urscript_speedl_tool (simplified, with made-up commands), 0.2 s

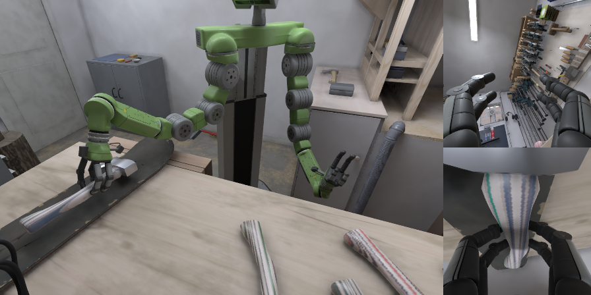R -417 495 538, -17 88 -44, 86 -9 -50, 28, tips 19 -23 146, 18 21 146, -18 25 146, -18 -22 145. L 457 532 688, -1 -91 -41, -53 35 -77, 74, tips 19 45 146, 18 -45 147, -18 -45 146, -18 45 146. Camera 562, -1 55 84, 100 2 0

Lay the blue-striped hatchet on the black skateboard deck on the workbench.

right: speedl(in_tool([0.043, -0.012, 0.073, -0.06, -0.02, -0.03]), a=5)
right: rq_move(229)
right: set_thumb([0.000, 0.000, 0.000])
right: set_index([0.000, 0.000, 0.000])
right: set_middle([0.000, 0.000, 0.005])
right: set_ring([0.000, 0.000, 0.000])
left: speedl(in_tool([0.000, 0.000, 0.000, 0.00, 0.00, 0.00]), a=5)
left: rq_move(105)
left: set_thumb([0.000, 0.000, 0.000])
left: set_index([0.000, 0.000, 0.000])
left: set_middle([0.000, 0.000, 0.000])
left: set_ring([0.000, 0.000, 0.000])
